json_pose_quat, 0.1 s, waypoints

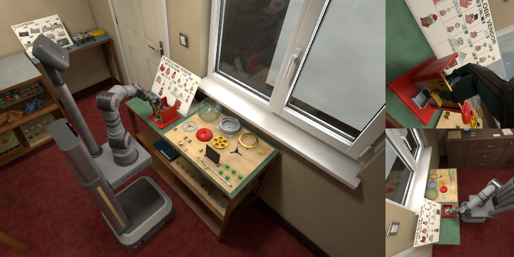R 405 134 920, 0 -29 -96, 100 4 -1, 17, tips 13 24 105, 20 53 105, 6 54 105. Base. Camera -182 -842 1920, 47 49 -74, 73 -69 0
{"arm": {"position": [0.405, 0.134, 0.920], "rotation": [0.102, 0.685, 0.713, -0.103], "gripper": 0.017, "thumb": [0.013, 0.024, 0.105], "index": [0.020, 0.053, 0.105], "middle": [0.006, 0.054, 0.105]}, "base": [0.000, 0.000, 0.000]}

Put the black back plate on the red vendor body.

{"arm": {"rotation": [0.102, 0.685, 0.714, -0.102]}, "base": [0.000, 0.001, 0.000]}
